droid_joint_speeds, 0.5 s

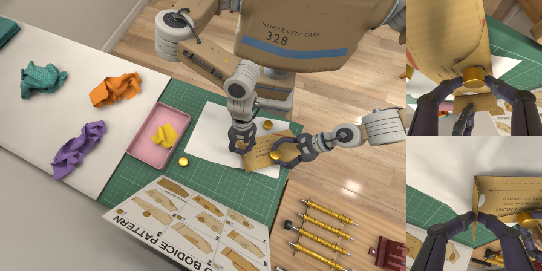R joints 109 16 -105 97 -65 -3 52, 475 -95 841, 30 17 -94, -49 87 0, 0, tips 0 -5 145, 0 7 146. L joints 86 27 -87 96 -52 -3 -7, 453 28 816, 17 -59 -79, 96 29 0, 28, tips 0 23 145, 0 -22 146. Torso joints 385. Base. Camera 674 -141 1522, -32 -15 -94, -24 97 -7

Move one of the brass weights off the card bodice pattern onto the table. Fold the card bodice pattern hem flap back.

[0.00, 0.01, 0.00, -0.03, -0.01, 0.02, -0.02, 1.00, 0.000, 0.000, 0.000, 0.000, 0.000, 0.000, 0.01, -0.03, 0.00, -0.06, 0.00, 0.02, -0.02, 0.89, 0.000, 0.000, 0.000, 0.000, 0.000, 0.000, 0.000, 0.000, 0.000, 0.000]
